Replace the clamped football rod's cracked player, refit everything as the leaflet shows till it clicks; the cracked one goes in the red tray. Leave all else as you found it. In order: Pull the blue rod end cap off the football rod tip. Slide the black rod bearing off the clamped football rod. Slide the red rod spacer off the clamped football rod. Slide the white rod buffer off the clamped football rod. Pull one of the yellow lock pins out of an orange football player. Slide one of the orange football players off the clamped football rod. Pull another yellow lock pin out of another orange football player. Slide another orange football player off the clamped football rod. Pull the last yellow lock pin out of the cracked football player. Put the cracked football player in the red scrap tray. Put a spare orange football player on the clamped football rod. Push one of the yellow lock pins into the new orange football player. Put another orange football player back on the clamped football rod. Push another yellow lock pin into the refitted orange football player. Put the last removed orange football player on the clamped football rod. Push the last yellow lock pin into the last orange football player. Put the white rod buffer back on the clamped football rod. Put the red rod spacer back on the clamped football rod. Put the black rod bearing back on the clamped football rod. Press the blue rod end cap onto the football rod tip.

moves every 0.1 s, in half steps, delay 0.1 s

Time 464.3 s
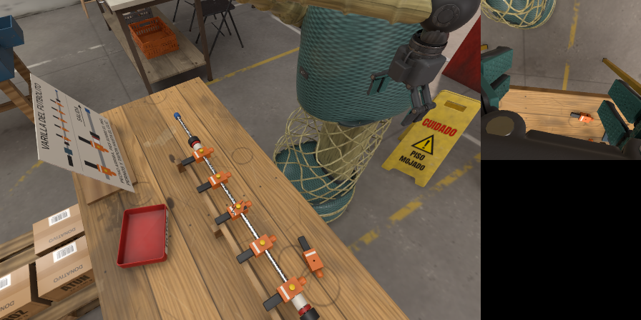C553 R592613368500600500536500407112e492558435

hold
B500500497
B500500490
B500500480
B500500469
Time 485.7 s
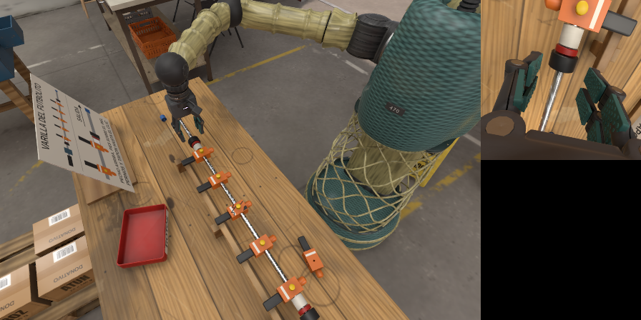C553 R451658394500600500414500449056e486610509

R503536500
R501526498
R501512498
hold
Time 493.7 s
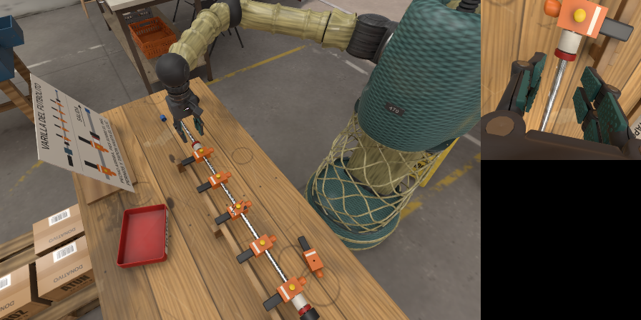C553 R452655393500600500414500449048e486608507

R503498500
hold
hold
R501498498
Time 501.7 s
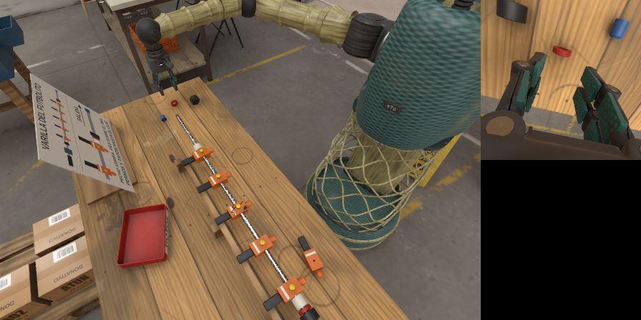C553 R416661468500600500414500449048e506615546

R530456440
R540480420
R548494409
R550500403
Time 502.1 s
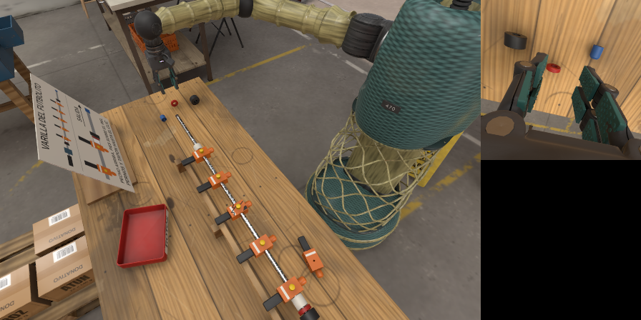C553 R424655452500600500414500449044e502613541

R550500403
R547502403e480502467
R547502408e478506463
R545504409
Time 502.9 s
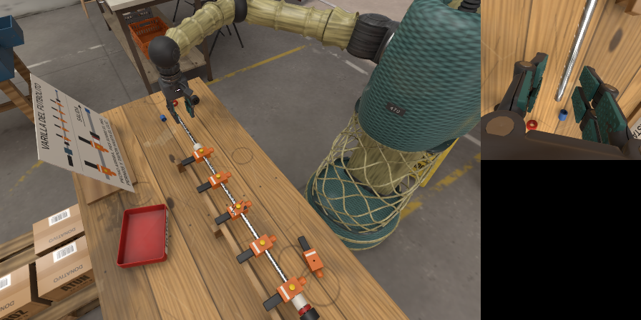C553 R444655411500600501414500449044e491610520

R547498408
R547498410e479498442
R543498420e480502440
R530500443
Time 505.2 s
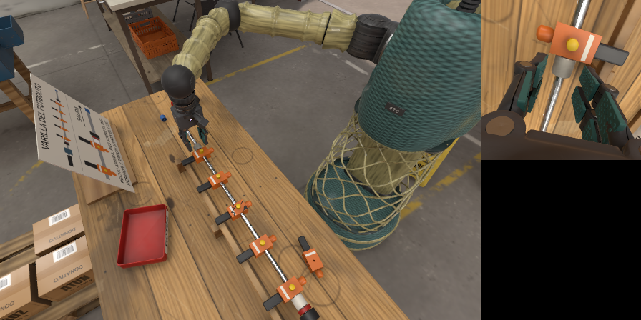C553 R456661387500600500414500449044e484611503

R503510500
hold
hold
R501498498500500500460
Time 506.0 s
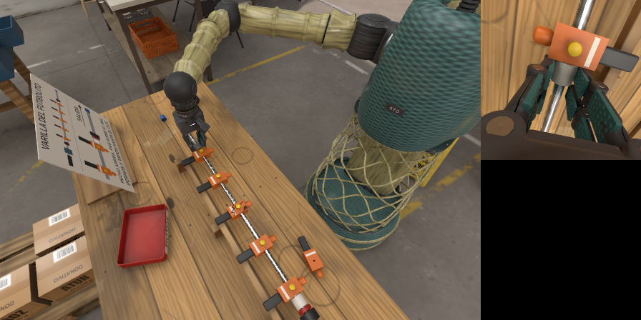C553 R456665387500600500414500449026e484611503

hold
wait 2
R496498509
R488498523
R474498545
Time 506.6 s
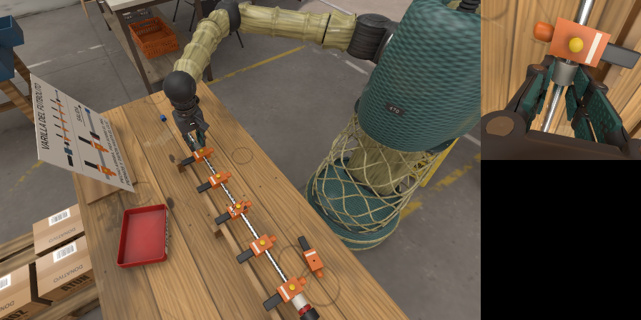C553 R454664389500600500414500449026e485611505

R462498564
R455498574e518510553
R454498578e519512552
R453498580
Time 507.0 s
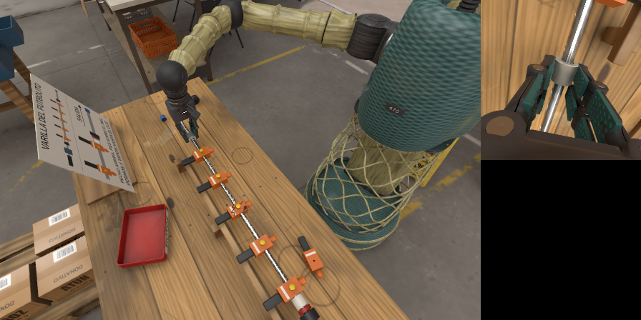C553 R445665404500600500414500449026e489613516

R453496580
R453498577
R451498578
R453498580
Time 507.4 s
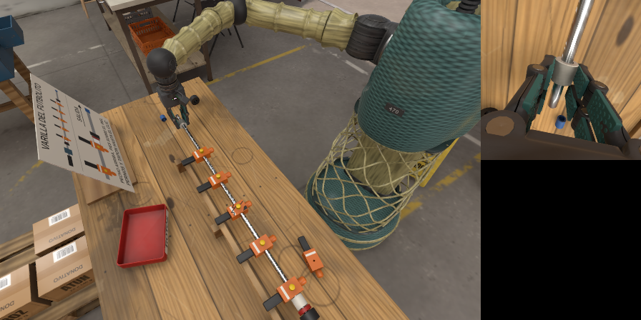C553 R434665422500600500414500449026e493614526

R453498580
R456498579
R462500581
R478506586
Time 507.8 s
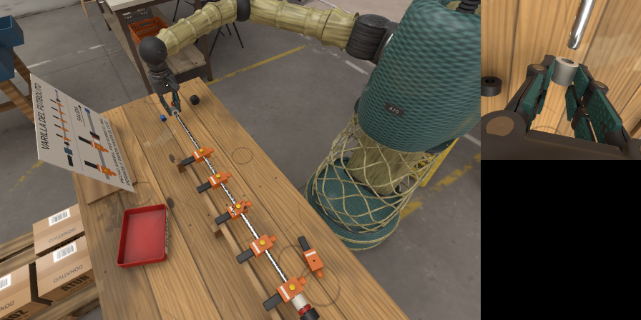C553 R425665440500600500414500449026e498614535

R494514585
R502532564
R503548540
R502554517
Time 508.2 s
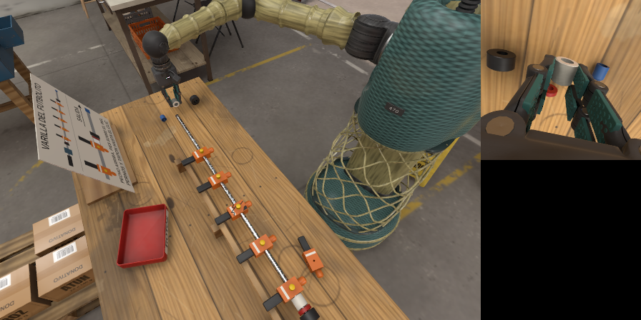C553 R424672455500600500414500449026e504616544

R503550502
R502538497
R504524495
hold
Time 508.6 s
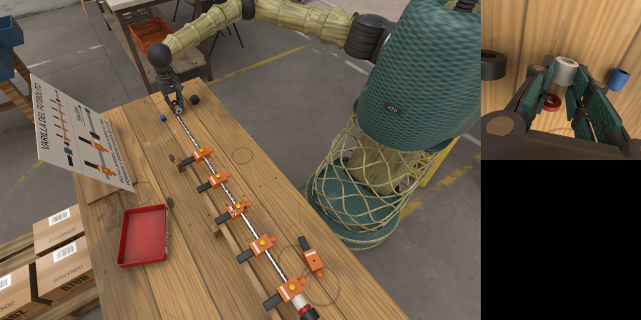C553 R424681455500600500414500449026e504617544

R505500496500500500518
hold
hold
hold
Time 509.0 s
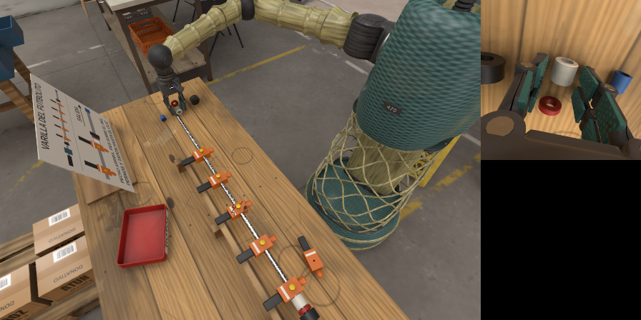C553 R424681455500600500414500449044e504617544

hold
hold
hold
hold
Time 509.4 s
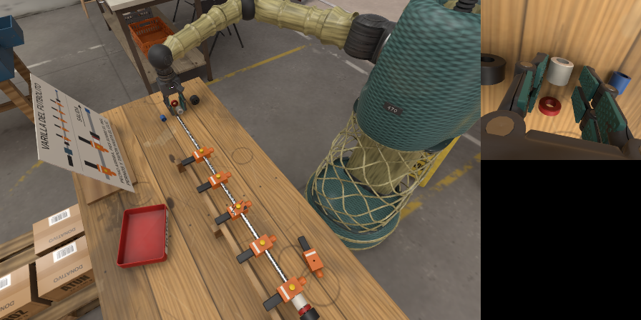C553 R424681455500600500414500449044e504617544

hold
hold
hold
R498502503
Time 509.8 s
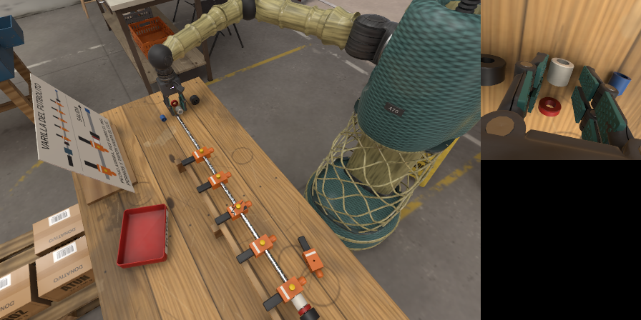C553 R424681455500600500414500449044e504618544

R498502503
hold
R500500500
hold
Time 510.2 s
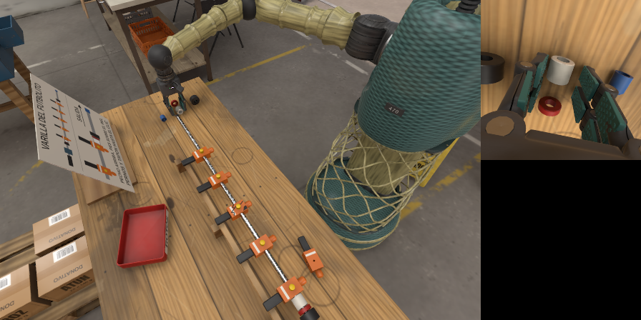C553 R424682455501600500414501449044e504618544

hold
R504484498
R505466496500500500492
R509446492497502500500
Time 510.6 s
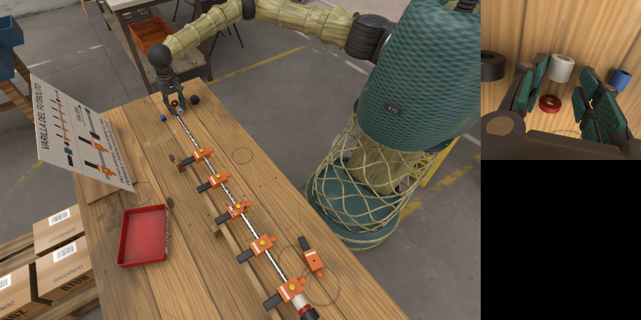C553 R424678456501600500414501449040e504617544

R518434483493504502500
R536440469485510504500
R551454456478514503500
R560462447475518504500
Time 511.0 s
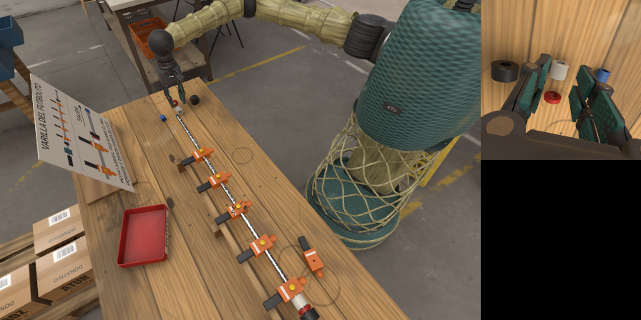C553 R430666450498599489411493455036e507616548

R563464442470520503500
R566464439468520503500
R564466441466520505500
R560468443468520506500
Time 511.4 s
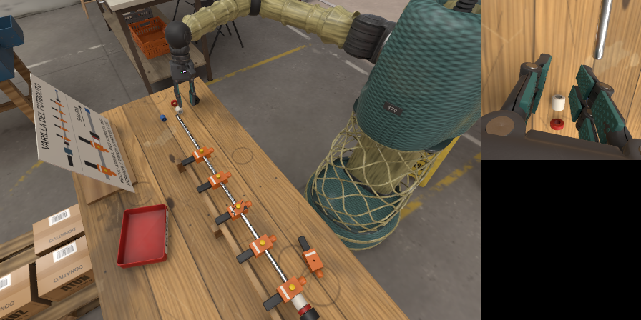C553 R444658437491594469406481472036e513617555

R556470445468518503500
R550474447468518503500
R542482451468520503500
R532488454466520502500e523502522
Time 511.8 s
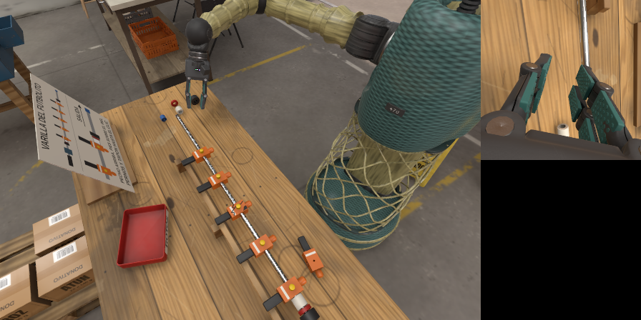C553 R455652425481585450404473491036e518619560

R525492454466520505500e520500520
R519496452466520505500e515502514
R515502454466520505500e510506513
R511502456468520506500e507506510
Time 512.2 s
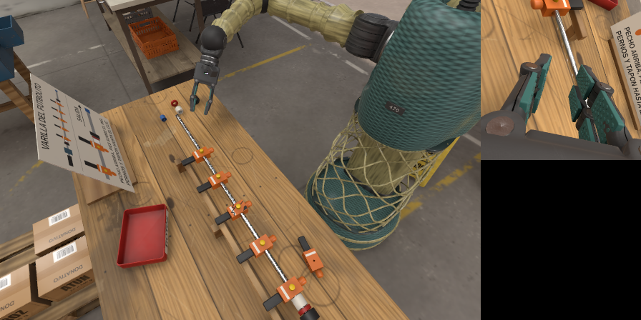C553 R459651415470570435405471513036e521619563

R510502457468520506500e502504504
R508504456466520505500e497504500
R508504456466520505500e493502492
R510502457469520504500
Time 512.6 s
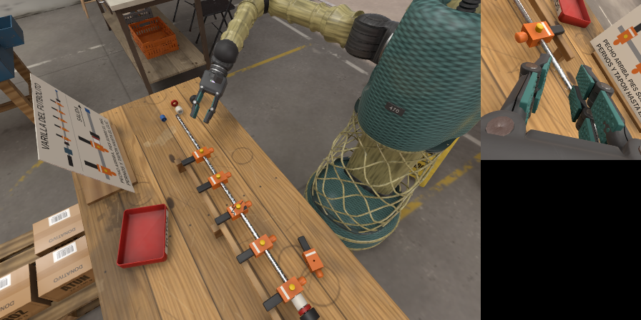C553 R460652406457552426410473534036e521620563

R510502460471518506500
R509502462471518506500
R510502463472518504500
R510502460472518504500
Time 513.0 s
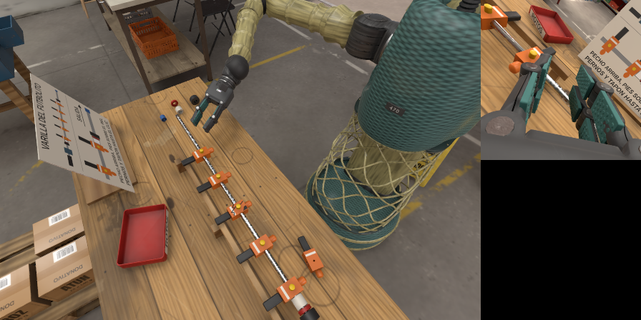C553 R462652397445535424417479551036e516620558

R511500458471518506500
R510500457468520506500
R510500457466520505500
R511500458469520504500e454518438
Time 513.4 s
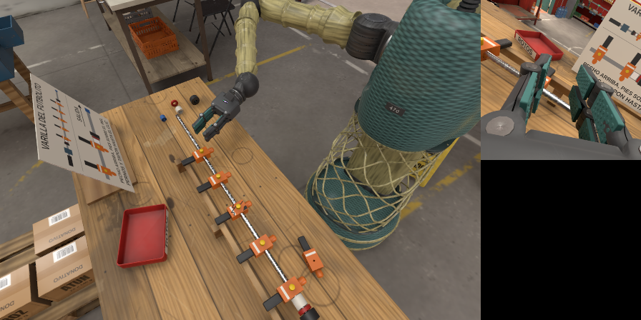C553 R464652388433515427425489566036e507621548

R510502463471518506500
R508502469476516505500
R506498479483512502500
R504498488492506501500
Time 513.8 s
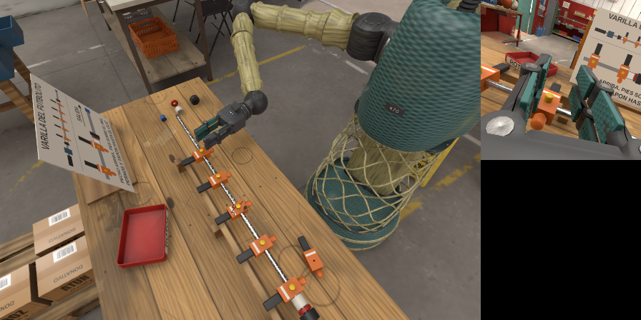C553 R466653382425501434434499575036e499625537

hold
R501500498
hold
hold
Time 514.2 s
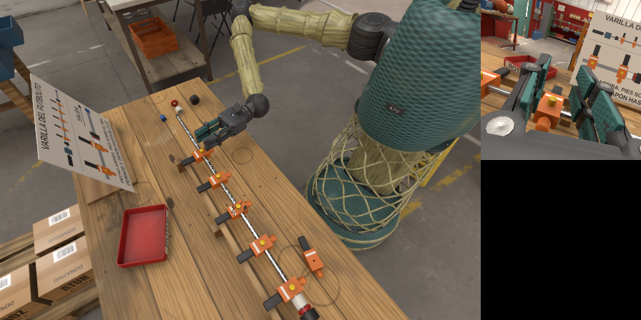C553 R466653381425500434434500575036e498625535

hold
hold
R502498497
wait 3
R495510494500500500493
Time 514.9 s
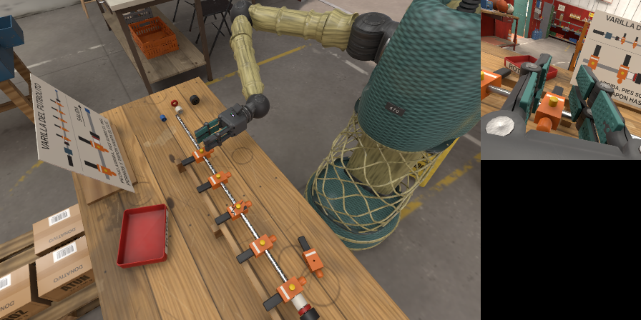C553 R466653381425500434434500575036e498625535

R490520490
R492524491
R495522494
R500512497
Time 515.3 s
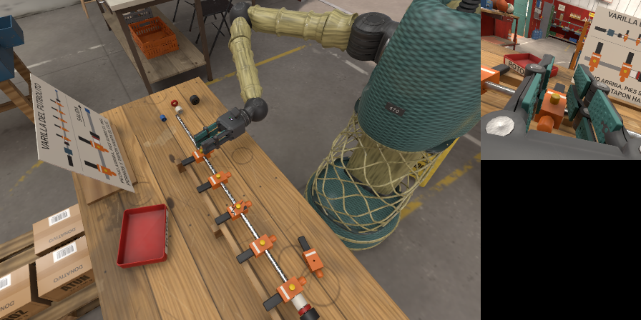C553 R464657379425500434434500575029e497626533

hold
hold
R501500498500500500471
hold
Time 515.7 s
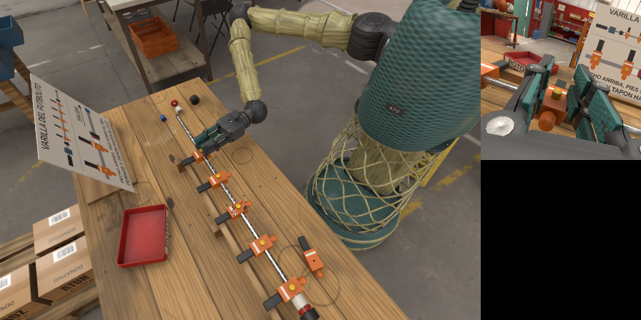C553 R464658379425500434434500575028e497627532

hold
hold
hold
hold
R503488500
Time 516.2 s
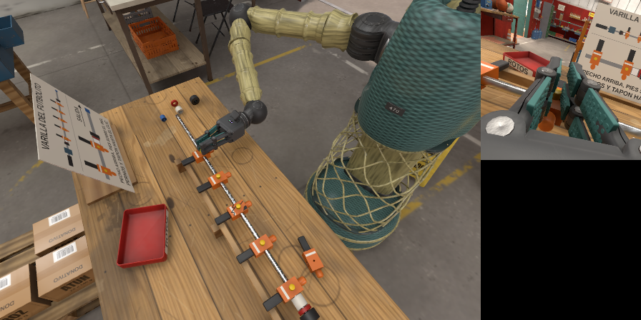C553 R464658379425500434434500575011e497627532

R503476500
R503456500499500502500
R503444500499500502500
R504452501502500497500
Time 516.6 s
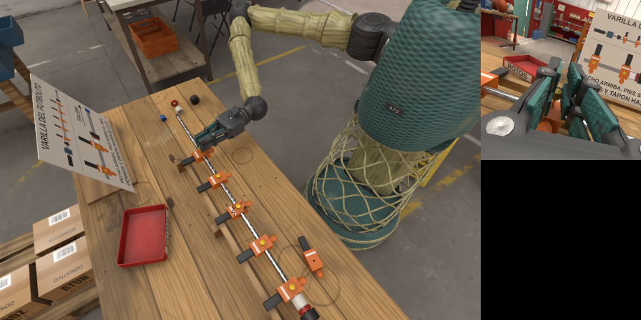C553 R464650379425500434434500575011e497624534

R506468505506500492500
R510486507514500485500
R516500509521500478500
R519508512524500475500
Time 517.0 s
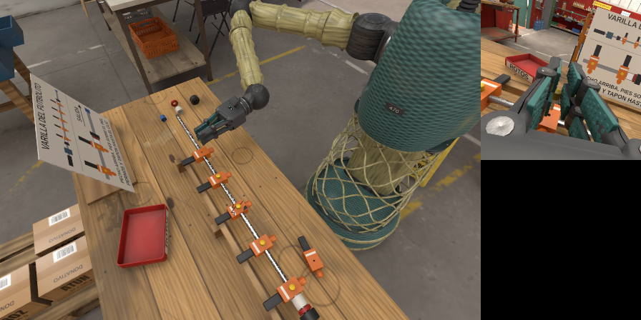C553 R466647381425514435434500575011e499620536

R522510514526500472500
R522510514527500470500
R522508514527500470500
R520508513526500469500
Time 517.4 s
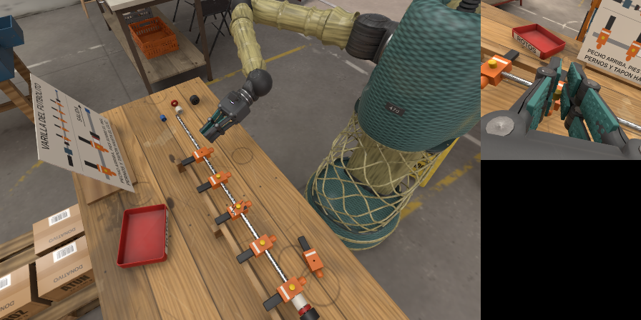C553 R471649384431541440434500575011e500616537

R520508513526500469500
R522508514527500470500e492486484
R523508512527500470500e489490482
R523510512527500470500e487486480
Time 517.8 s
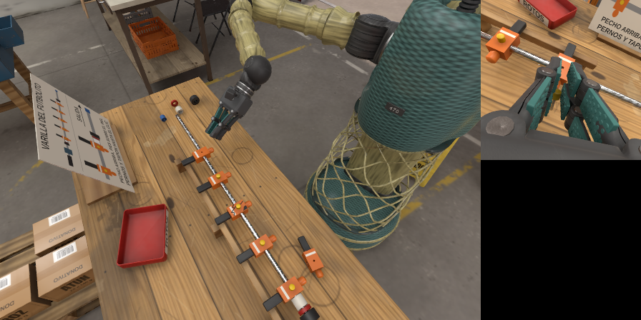C553 R476651387444566450434500575011e498613535

R520510513526502472500
R518514513526502472500
R516520512526504469500
R513530510526506469500
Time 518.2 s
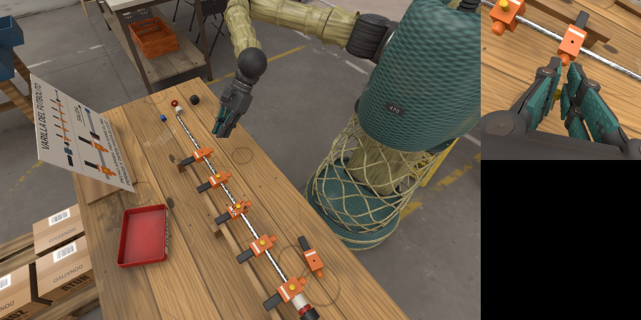C553 R480654390460585465435501576011e496610530

R510536507526508469500
R506542505523510470500
R504546505523512470500
R504550505522512471500
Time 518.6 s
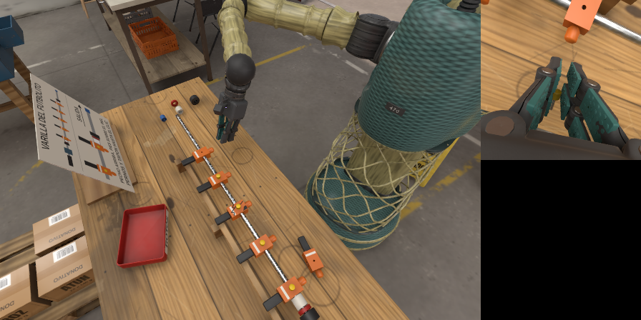C553 R481663392479596483441502581011e491608522

R505550504523512472500
R505546504521510476500
R503542502516508479500e487516470
R502546501510506487500
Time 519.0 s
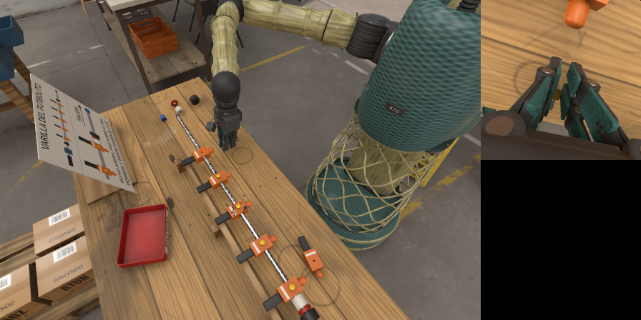C553 R482673392497600498447500585011e488610514

R502550501
R500540500501500498500
R502528501
R501512498
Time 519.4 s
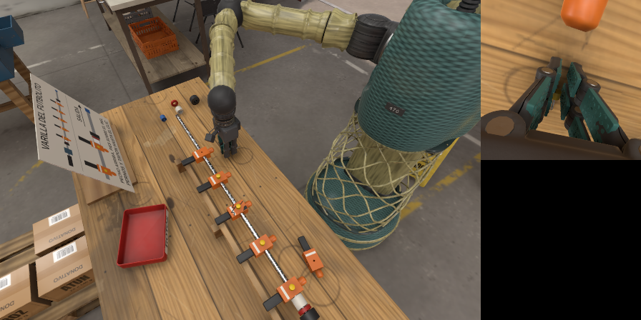C553 R482682393500600500448500585011e487612512

R501504498499500502518
hold
hold
R500500500
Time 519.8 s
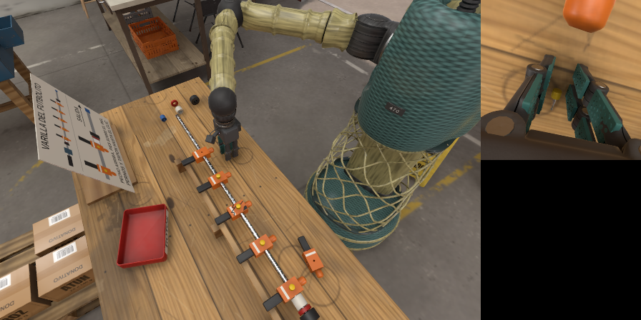C553 R482683393500600500448500585029e487612512

hold
R500500500
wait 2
R500488500
R500472500
R501448498
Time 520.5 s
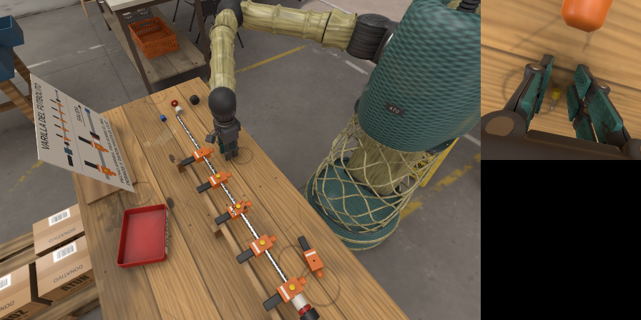C553 R482681393500600500448500585029e487611512

R503426500
R501412498
R498410496501500498521e500474493
R485424486e496480482
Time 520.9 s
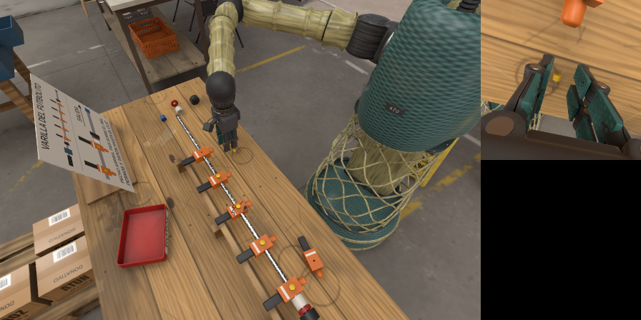C553 R482665393500600499448500585029e488606513

R471446476e492486471
R456470462
R451490456
R460500463
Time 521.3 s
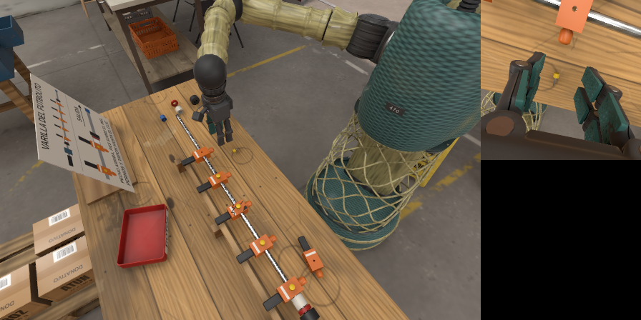C553 R474655387501600500448501586050e486603505

R475502476
R488500489
hold
hold
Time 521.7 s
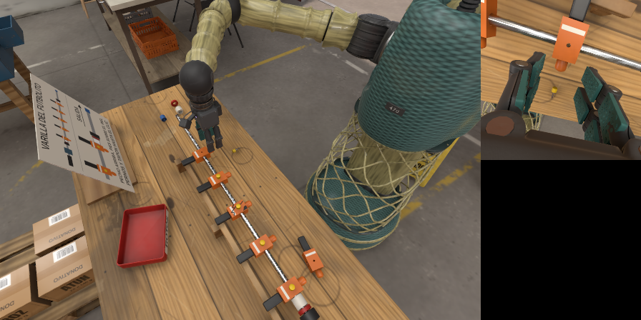C553 R469655382501600500448500585050e485602501

hold
R500508500
R501518498
R501532498500502500500
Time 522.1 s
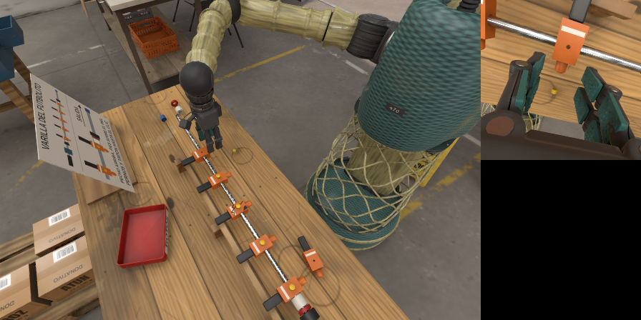C553 R469656382500600500448500585050e485603501

R501540498
R501536498
R501526498
R503512500
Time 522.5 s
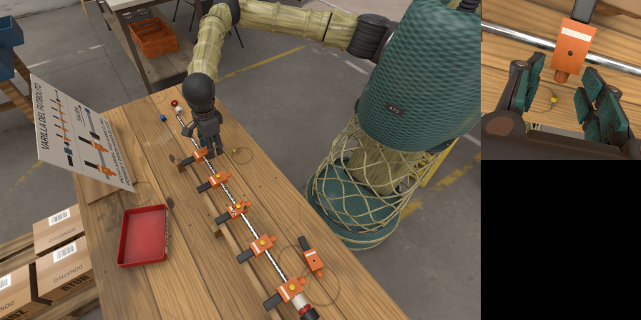C553 R469664382500600500449500586050e484605501

hold
hold
R501498498500500500460
R501498498500500500460
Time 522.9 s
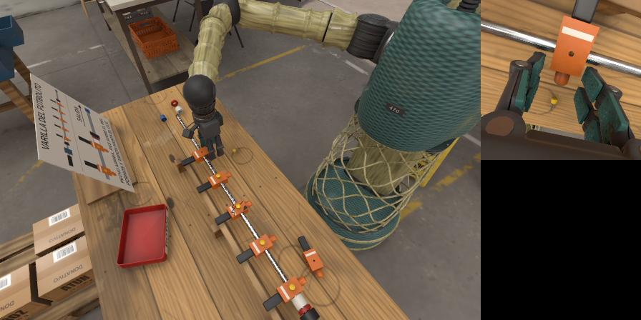C553 R469665382500600500449500586049e484605501

R500498500502500501460
R500500500502500501467
hold
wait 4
R494500511499500502500
